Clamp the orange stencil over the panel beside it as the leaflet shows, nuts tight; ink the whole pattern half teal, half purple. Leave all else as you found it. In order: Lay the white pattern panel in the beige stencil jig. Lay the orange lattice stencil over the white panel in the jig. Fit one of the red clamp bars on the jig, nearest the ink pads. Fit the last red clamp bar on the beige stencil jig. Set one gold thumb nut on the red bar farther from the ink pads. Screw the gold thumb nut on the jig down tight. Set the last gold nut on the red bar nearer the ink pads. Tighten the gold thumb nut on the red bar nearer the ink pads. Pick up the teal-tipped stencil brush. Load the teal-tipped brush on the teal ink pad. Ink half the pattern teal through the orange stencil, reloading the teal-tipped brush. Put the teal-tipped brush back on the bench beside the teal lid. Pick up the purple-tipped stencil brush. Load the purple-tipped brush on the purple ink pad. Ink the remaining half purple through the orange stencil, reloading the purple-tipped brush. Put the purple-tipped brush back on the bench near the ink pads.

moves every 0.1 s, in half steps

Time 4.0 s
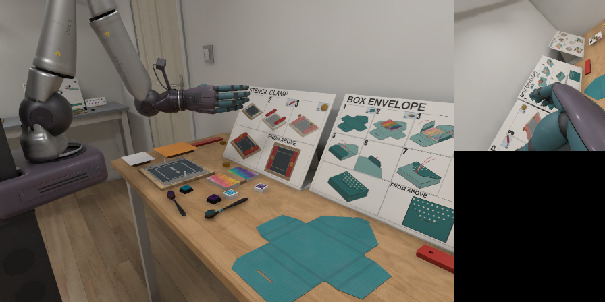C518 R501526471578504563563496422096t515488623i521606624m504606625r487607622l472604602e419447443

R499498498
R499496498
R499486498e500486500
R499470498e502470500
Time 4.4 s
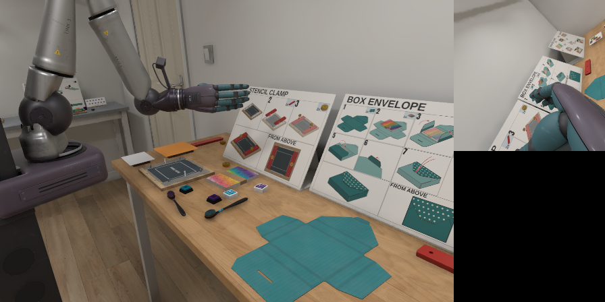C518 R501525471578504563563496422096t515488623i521606624m504606625r487607622l472604602e418446443

R498454500e500454500
R498440500e492446498
R500436500e488442497
R499440498e492444498
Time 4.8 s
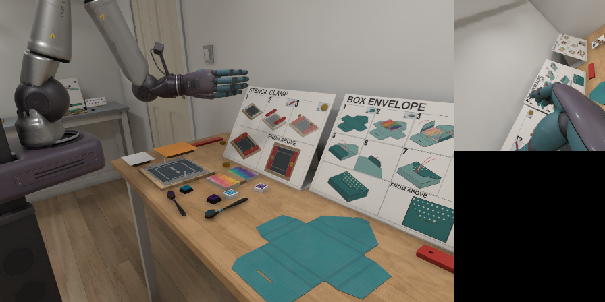C518 R501515471578504563563496422096t515488623i521606624m504606625r487607622l472604602e417437443

R499442498e494446499
R499446498e498448500
R500448498e500448500
R500450498e504450501
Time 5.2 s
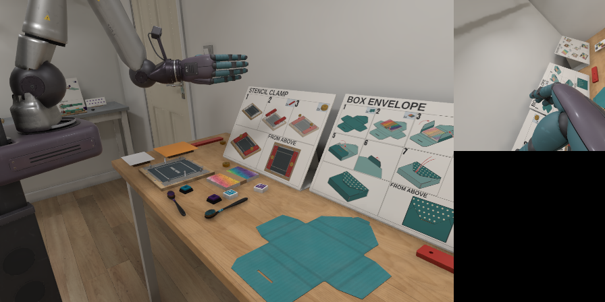C518 R501506471578504563563496422096t515488623i521606624m504606625r487607622l472604602e416428443

R500450500e504450501
R498450500e504450501
R499448498e500450500
R499450498e502450500
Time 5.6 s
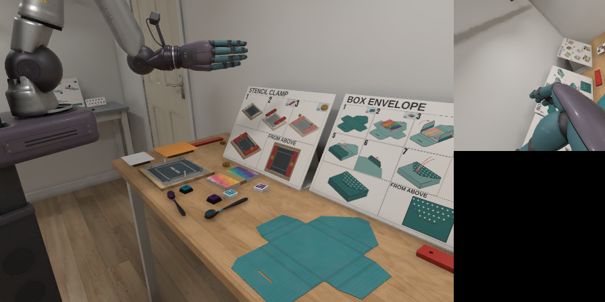C518 R501497471578504563563496422096t515488623i521606624m504606625r487607622l472604602e417419443

R499456498e512454503
R499472498e517466504
hold
hold
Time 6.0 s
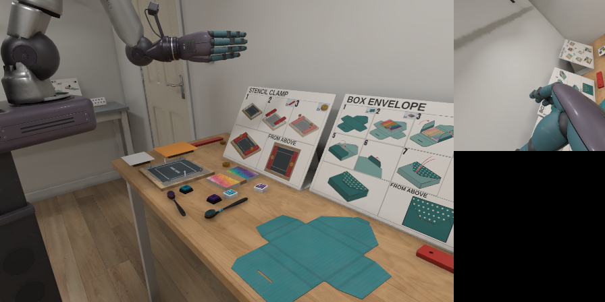C518 R501492471578504563563496422096t515488623i521606624m504606625r487607622l472604602e419412443

hold
R498496500
hold
hold
